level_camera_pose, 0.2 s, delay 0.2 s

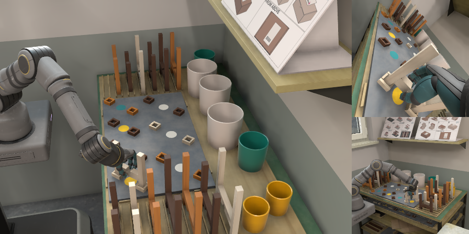R -155 866 891, 7 100 4, 56 -7 83, 22, tips 13 22 105, 20 56 105, 5 56 105. Base. Camera 929, 0 59 81, 100 1 0
R461717473507600504556493583022t500500500i500500500m500500500 B500500500

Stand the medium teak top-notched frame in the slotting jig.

R461713473507600504556493583024t500499500i500501500m500501500
